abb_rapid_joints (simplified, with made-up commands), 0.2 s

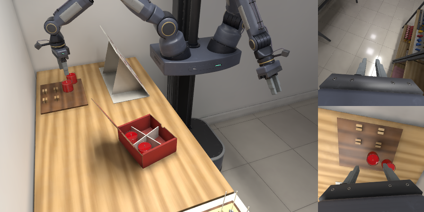R joints 96 33 -2 72 4 56 -26, -1 -725 134, 0 1 -100, -96 -28 0, 71. L joints -56 58 -53 114 16 3 27, 520 145 150, 54 21 -82, 35 -94 0, 26. Torso joints 580. Base. Camera 1248 -635 726, -77 26 -58, 32 95 0
T_ROB_R: MoveAbsJ [96.1,33.0,-2.0,71.6,4.5,56.0,-26.0], v10, fine, tool0;
T_ROB_R: g_MoveTo 70.9;
T_ROB_L: MoveAbsJ [-56.1,57.9,-53.3,114.2,15.8,2.7,27.2], v10, fine, tool0;
T_ROB_L: g_MoveTo 25.8;
Set_torso [579.6];
Set_base [0.0,0.0,0.0];

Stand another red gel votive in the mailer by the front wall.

T_ROB_R: MoveAbsJ [96.7,35.1,-2.0,71.1,4.8,54.0,-26.8], v100, fine, tool0;
T_ROB_L: MoveAbsJ [-56.0,57.9,-53.3,114.2,15.8,2.6,27.1], v10, fine, tool0;
Set_base [-0.1,-0.1,0.0];
